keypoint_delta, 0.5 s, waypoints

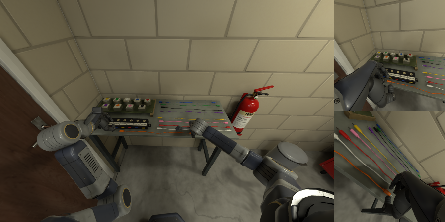R 172 610 467, 14 99 3, 3 -3 100, 10, tips 18 29 106, 18 65 108, 7 43 74, -10 40 66, -21 39 60. L -257 404 363, 40 84 37, 53 12 -84, 10, tips 18 -29 106, 18 -64 108, 6 -43 74, -10 -40 66, -22 -39 60. Base. Camera 625, 0 66 75, 100 0 0

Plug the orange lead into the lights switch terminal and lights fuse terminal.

R497521509499500495500500504t500500500i500501500m500500500r500501499l500500500 L500500500502501497497500504t500500500i500500500m500500500r500500499l500500500 B500500500
